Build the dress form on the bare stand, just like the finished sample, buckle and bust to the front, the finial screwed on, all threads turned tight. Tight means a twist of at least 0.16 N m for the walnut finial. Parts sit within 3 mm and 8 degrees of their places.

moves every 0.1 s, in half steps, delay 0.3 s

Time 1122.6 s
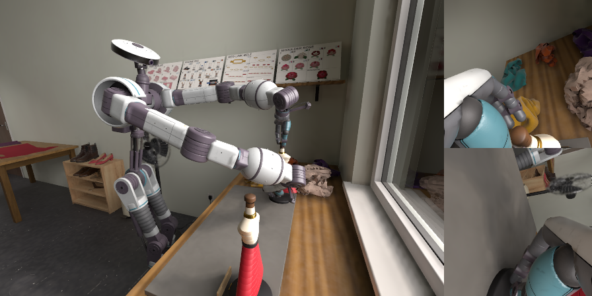C515 R567633496532574559412499548000t520549652i526565655m509555585e475547439 L575564504500600500495500400040t522472654i534411655m509411654e508497566

Li500505500
Lt500495500i500505500m500505500
Lt500495500i500505500m500505500
Lt500496500i500505500m500505500
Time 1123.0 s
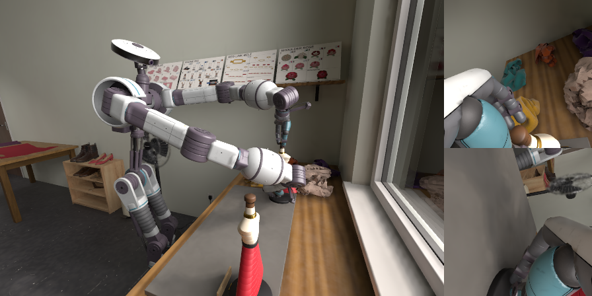C515 R567633496532574559412499548000t520549652i526565655m509555585e475547439 L575564503500600500495500400033t522468654i533415655m509415654e508497566

Lt500495500i500505500m500505500
Lt499500500i500505500m500505500
Lt500493498i500503499m499503499
Lt502479493i499508497m499508496
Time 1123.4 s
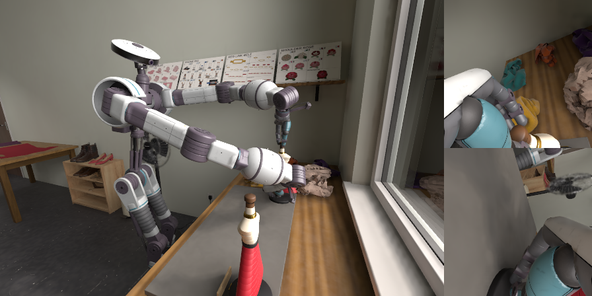C515 R567633496532574559412499548000t520549652i526565655m509555585e475547439 L575564503500600500495500400023t522463654i534421655m509420655e507498566

L504504497t503467487i498513494m499513493
Lt504466486i497515494m499514493
Lt503467487i497517495m499515494
L504502500500508500500i497517495
L504502500500546500500e508458544
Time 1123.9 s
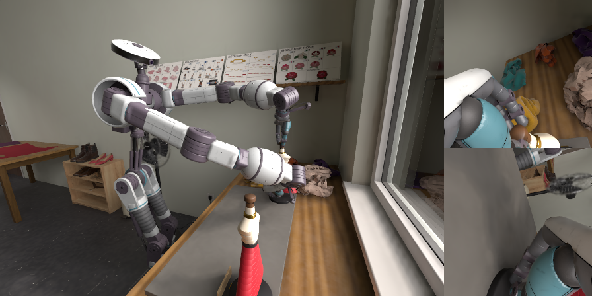C515 R567634496532574559412499548000t520549652i526565655m509555585e475547439 L575564503500600500495500400017t522460653i534422654m509423654e507498566

L504502502500586500500e513434584
L503504504499610502500
L504504502499616502500
L505504503497616501500
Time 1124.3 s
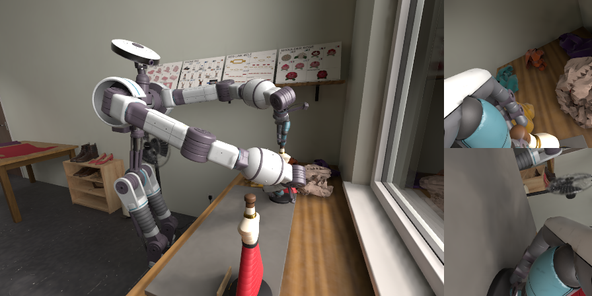C515 R567633496532574560412499548000t520549652i526565655m509555585e475547439 L576564503500600500475501403017t521460653i534423654m508423654e508495569

L505504503497616501500
L504504500497616501500e496494629
L504504500497614501500
L504504500496606503500e492512605
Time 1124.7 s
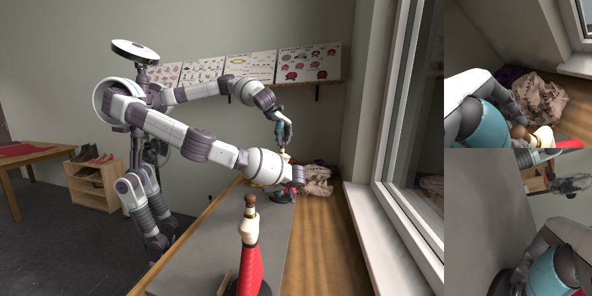C515 R567633496532574559412500548000t520549652i526564655m509555585e476547439 L575564503500600501413501451017t521460653i533423654m508423654e510486591

L505504498495596502500
L505504498495588502500e492524567
L505504498496578503500
L506504496497572501500
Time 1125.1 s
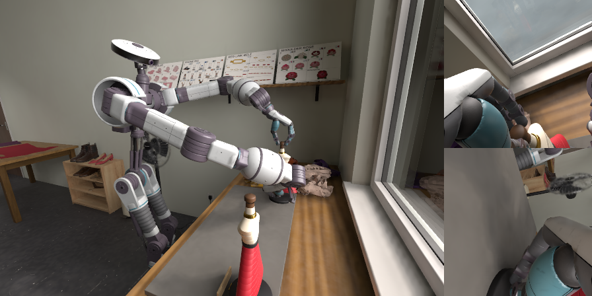C515 R567633496532574559412500548000t520548652i526564655m509555585e475547440 L575564503500600502401500517017t521460653i534423654m508423654e510486614

L504504495497568501500
L504504495496568503500
L504504495498566504500e506544496
L504502495499566502500e507538486
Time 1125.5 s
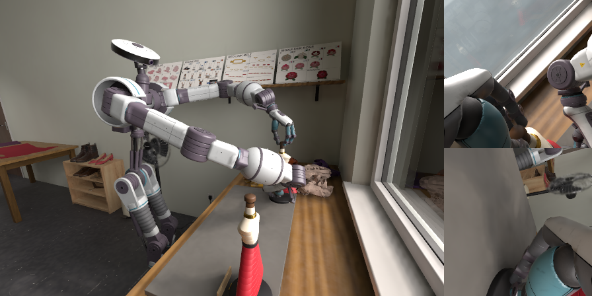C515 R567633496532574559412500548000t520548652i526564655m509555585e475547440 L575564504501600501430500572017t521461653i533423654m508423654e508491624

L503502495499568502500
L503502495499572502500
L503502495499576502500e510546436
L503502495501582503500
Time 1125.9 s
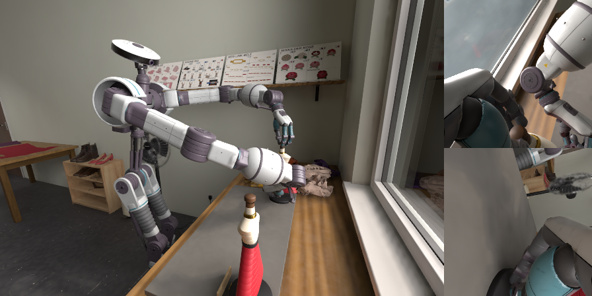C515 R567633496532574559412500548000t520548652i526564655m509555585e475547439 L575564504501600500470500595017t521460653i533423654m508423654e509499625

L503500495502592501500
L501500494502596501500e508510362
L501500494502594501500
L503500495504590502500
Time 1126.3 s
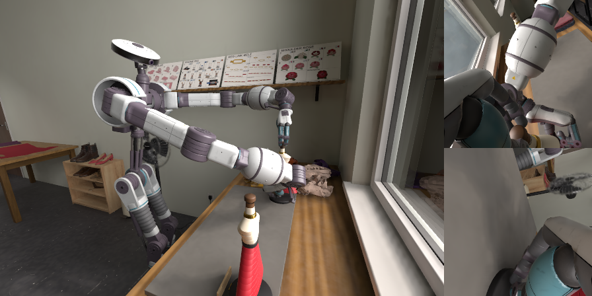C515 R567633496532574559412499548000t520548652i526564655m509555585e475547440 L576564504501600499524501597017t521460653i533423654m508423654e511509614

L501500494504568502500
L499500493504536500500
L499500497
hold
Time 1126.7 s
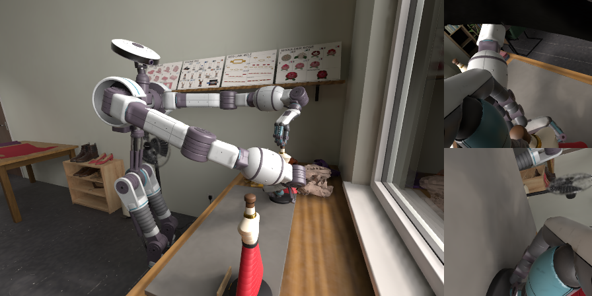C515 R567633496532574559412499548000t520548652i526564655m509555585e475547440 L576564503500600497578501563017t521460653i534423654m508423654e511510586

hold
hold
Ri501501500 L501500498504498502500t503476492i498512496m500510495
L501500498t501493498i499503499m500503499
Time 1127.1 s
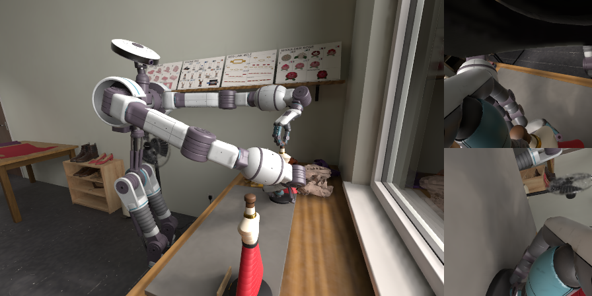C515 R567633496532574559412499548000t520548652i526564655m509555585e475547440 L576564503501600498583500556017t521461653i534423654m508423654e510509576

L501500498502498501500t500501500i500499500m500499500
L501500498502496501500
L500500500502494501500i500498500m500498500
L503502499502486501500t500498499e507498537
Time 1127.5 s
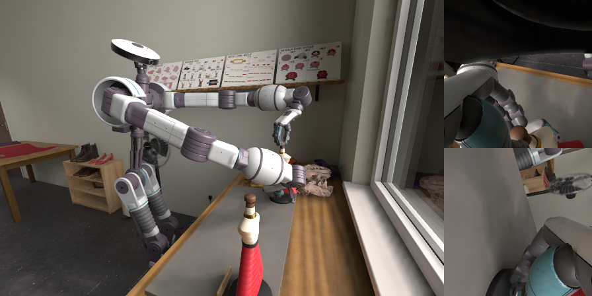C515 R567633496532574559412499548000t520549652i526565655m509555585e475547440 L576564503500600499583500556018t521462653i533423654m508423654e510509575

L503504499500456500500t500501499i500496500m500496500
L504504502500426500500t501505499i500493500m500493500
L502500505497408501500t501508499i500491500m500491500e506506660
L503500504497402501500t501507500i500494500
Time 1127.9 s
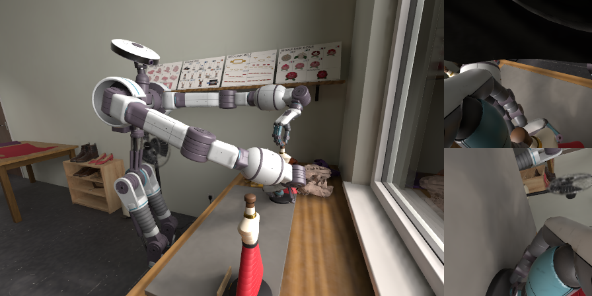C515 R567633496532574559412499548000t520549652i526565654m509555585e475547440 L575564503500600500578500562024t521465653i533421654m508421654e510509578

L502502501496402500500t500503500m501497500e490470633
L501506498496410500500
L503502499496418500500e488448581
L504504500496426500500
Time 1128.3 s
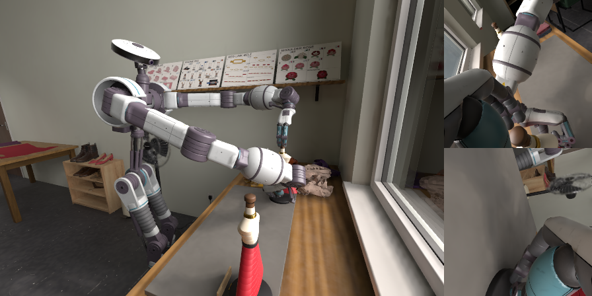C515 R567633496532574559412499548000t520549652i526565654m509555585e475547440 L576563503500600502526498597041t522473653i533412654m508412654e512509605

L504502500498430499500
L504504500498434499500e491428520
L504502500498436499500
L504504500498436499500
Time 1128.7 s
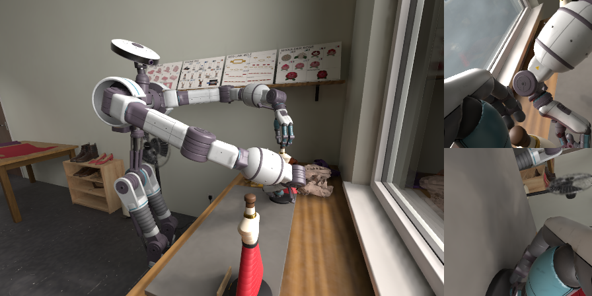C515 R567633496532574559412499548000t520549652i526564654m509555585e475547440 L575564503500600501470499596041t522473653i533412654m509412654e510499622

L504502500501436498500e495466491
L504502500501436498500e502506492
L504504500501432498500e508540488
L507504499501420498500e511532468
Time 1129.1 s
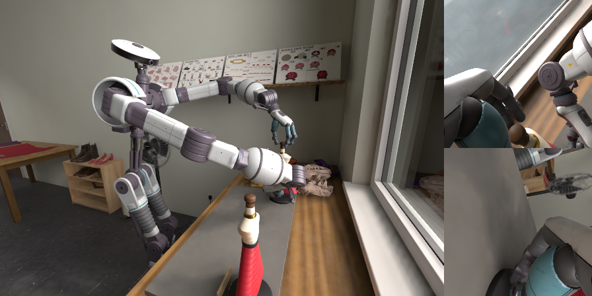C515 R567633496532574559412499548000t520549652i526565654m509555585e476547439 L575564503499600499432500573041t522473653i533412654m509412654e508486623

L506502496503408499500
L504500495503398499500
L504500495503390499500e511488394
L506502496504386500500
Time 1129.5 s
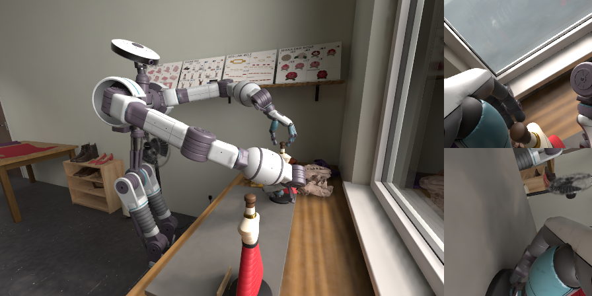C515 R567633496532574559412499548000t520549652i526564654m509555585e475547440 L575564503499600499405500530041t522473653i533412654m509412654e509490621

L508502497504384500500e503504368
L505502498504384500500
L505500498504384500500
L504502497506386501500
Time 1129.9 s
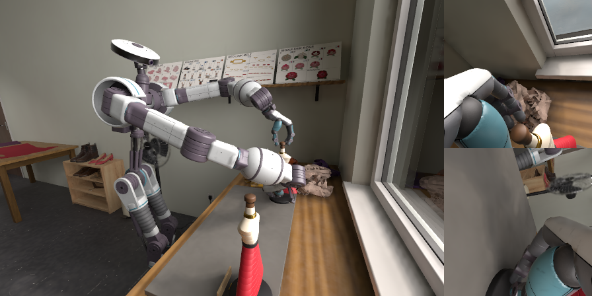C515 R567633496532574559412500548000t520549652i526564654m509555585e475547440 L575564503499600498410498456041t522473653i533412654m509412654e511489602

L505502498506388501500
L504502497504420502500e482526407
L503504499504464502500
hold
